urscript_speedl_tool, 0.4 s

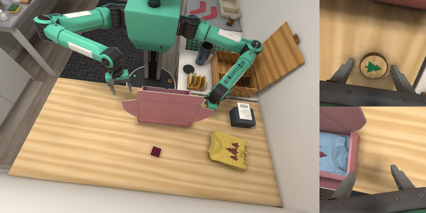R -156 702 447, 11 97 -22, -97 6 -23, 77. L 372 873 446, 0 100 0, 11 0 99, 80. Base. Camera 888, 6 89 46, 100 -7 0

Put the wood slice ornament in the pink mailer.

speedl(in_tool([0.000, 0.000, 0.000, 0.00, 0.00, 0.00]), a=5) # right
rq_move(76) # right
speedl(in_tool([0.000, -0.002, -0.001, 0.00, 0.00, 0.00]), a=5) # left
rq_move(83) # left
set_base([0.000, 0.000, 0.000])
